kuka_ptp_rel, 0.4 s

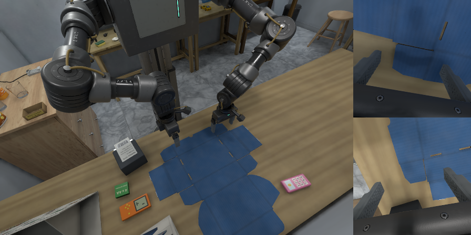R joints 84 20 -115 111 -64 -14 88, 424 -141 145, 0 3 -100, 100 0 0, 102. L joints 69 18 -111 92 -61 -20 163, 435 126 44, 0 -4 -100, 1 -100 4, 100. Torso joints 871. Base. Camera 849 -246 762, -62 20 -76, 43 89 -11

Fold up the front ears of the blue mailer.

R: PTP_REL {A1 -4.35, A2 1.92, A3 1.64, A4 -3.31, A5 0.12, A6 -2.27, A7 16.98}
R: GRIP(99.0)
L: PTP_REL {A1 0.03, A2 -0.08, A3 0.02, A4 -0.08, A5 -0.08, A6 0.06, A7 0.03}
